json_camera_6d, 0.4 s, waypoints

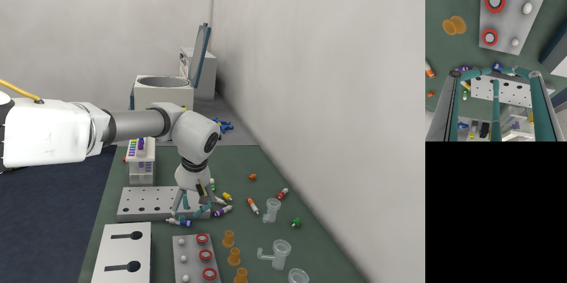R -67 198 765, -12 73 67, -98 -20 4, 28, tips 0 -20 200, 17 10 200, -17 10 199. Base. Camera 541, 8 -91 -40
{"arm": {"position": [-0.067, 0.198, 0.765], "rotation": [-0.164, 0.655, -0.738, -0.979, -0.202, 0.038], "gripper": 0.028, "thumb": [0.000, -0.020, 0.200], "index": [0.017, 0.010, 0.200], "middle": [-0.017, 0.010, 0.199]}, "base": [0.000, 0.000, 0.000]}

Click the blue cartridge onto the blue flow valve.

{"arm": {"position": [-0.068, 0.215, 0.773], "rotation": [-0.163, 0.647, -0.745, -0.979, -0.202, 0.039], "gripper": 0.028, "thumb": [0.000, -0.020, 0.199], "index": [0.017, 0.010, 0.199], "middle": [-0.018, 0.010, 0.199]}, "base": [0.000, 0.000, 0.000]}
